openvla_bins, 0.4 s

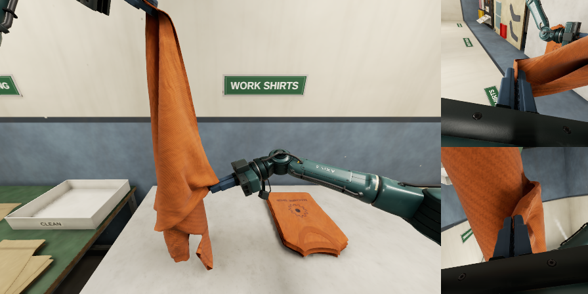R -18 118 430, -93 36 -4, 19 40 -90, 3. L -132 -263 271, 88 40 27, -48 75 46, 3. Base. Head 0 22. Camera 1469, 0 -93 -37

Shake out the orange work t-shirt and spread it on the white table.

156 101 121 145 144 122 0 112 131 134 84 103 112 11 128 128 128 128 128
